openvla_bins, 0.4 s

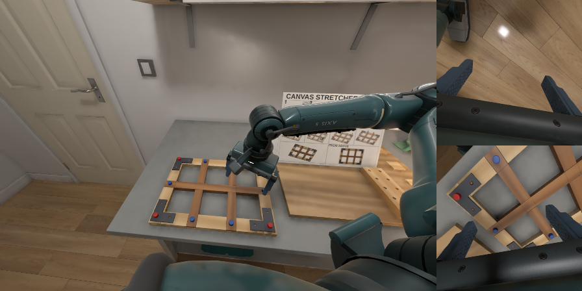R 85 107 460, -7 74 66, -86 -38 33, 110. L -344 866 423, 0 77 64, -94 23 -27, 110. Base. Head -20 39. Camera 1341, 0 -77 -63

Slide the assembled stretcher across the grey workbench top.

81 183 110 124 96 92 255 128 128 128 128 128 128 255 128 128 128 128 128
